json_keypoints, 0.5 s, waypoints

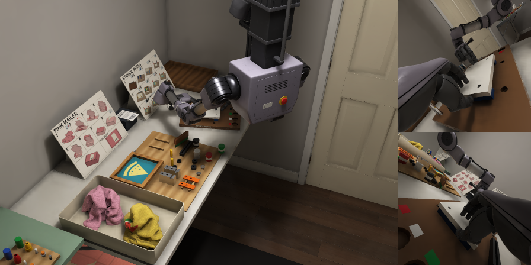R 486 -70 62, 4 46 -88, 7 88 47, 34, tips 15 23 124, 23 72 125, 5 72 125, -11 41 62, -27 39 56. L 555 85 61, -3 -48 -88, 8 88 -48, 33, tips 15 -23 124, 23 -72 125, 5 -72 125, -11 -41 62, -27 -39 56. Base. Camera -1348 1088 1450, 71 -39 -59, -48 -88 1
{"right": {"points": [480.6, -126.1, 168.6, 483.7, -94.0, 49.9, 487.5, -46.7, 75.0], "thumb": [15.2, 23.1, 124.1], "index": [22.7, 71.9, 125.4], "middle": [5.0, 71.8, 125.2], "ring": [-11.5, 40.9, 61.9], "little": [-27.5, 39.3, 55.9]}, "left": {"points": [558.4, 142.0, 166.8, 556.8, 108.2, 48.6, 552.7, 61.6, 74.0], "thumb": [15.2, -23.4, 123.9], "index": [22.7, -71.8, 125.1], "middle": [5.0, -71.6, 124.8], "ring": [-11.5, -41.0, 61.8], "little": [-27.3, -38.5, 55.7]}, "base": [0.0, 0.0, 0.000]}

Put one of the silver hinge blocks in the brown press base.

{"right": {"points": [480.5, -127.6, 191.9, 482.7, -98.4, 71.6, 487.1, -44.9, 100.1], "thumb": [14.7, 20.0, 124.3], "index": [23.4, 73.9, 125.3], "middle": [5.0, 73.9, 125.7], "ring": [-11.5, 40.0, 66.2], "little": [-26.6, 37.5, 59.4]}, "left": {"points": [532.0, 156.0, 240.2, 537.2, 124.2, 120.8, 543.7, 72.2, 150.0], "thumb": [15.2, -19.7, 124.5], "index": [23.4, -73.8, 125.6], "middle": [5.0, -74.0, 125.2], "ring": [-11.5, -40.2, 66.0], "little": [-27.3, -37.7, 59.0]}}
